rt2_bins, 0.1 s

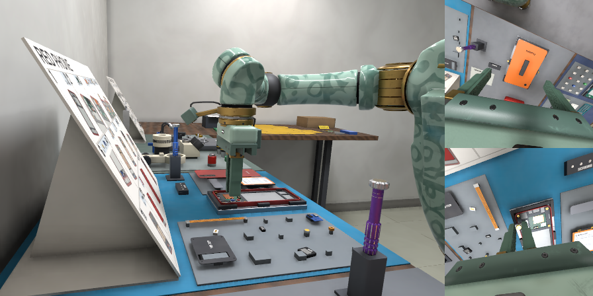R 553 -239 45, -1 1 -100, -19 -98 0, 13. L 535 224 234, 0 0 -100, 0 100 0, 110. Base. Camera 807 268 221, -40 -90 -18, -91 40 5

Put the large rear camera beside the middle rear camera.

0 129 126 127 128 128 128 230 128 128 128 128 128 128 0 128 128 128
